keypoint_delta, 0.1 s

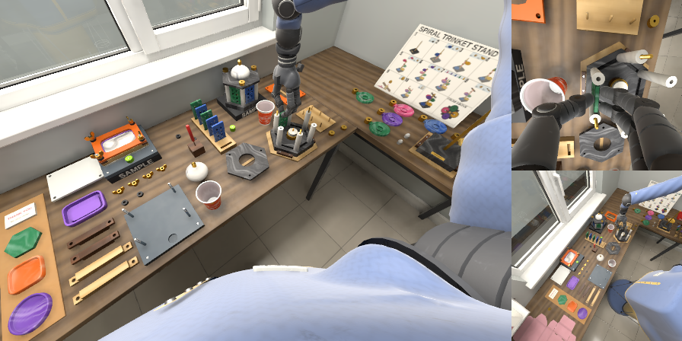R 113 521 646, 6 99 -9, 61 -10 -79, 8, tips 0 -16 176, 15 14 177, -15 15 177. Base. Camera 648, 0 83 56, 100 0 0

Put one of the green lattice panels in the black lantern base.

R494461498496500505504499496t500497500i500503500m500503500 B500500500
